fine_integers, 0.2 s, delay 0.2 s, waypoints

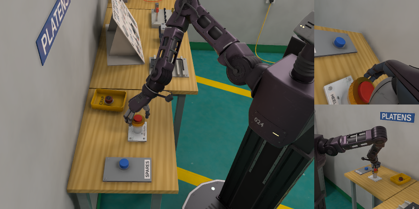R 326 -393 928, -1 0 -100, 98 -18 -1, 63, tips 13 2 105, 21 78 105, 5 78 105, -8 35 49, -18 34 44. Base. Camera 794 210 1758, -49 -52 -70, -77 64 6
32581,-39312,92760,-24090,-20079,36,6320,1285,234,10472,2053,7787,10540,504,7840,10539,-812,3510,4884,-1828,3378,4427,0,0,0

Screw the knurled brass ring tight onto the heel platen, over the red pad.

32774,-39421,92809,-12687,-28743,17,6402,1284,172,10471,2061,7699,10530,504,7640,10539,-820,3382,5218,-1828,3278,4727,-39,11,-3
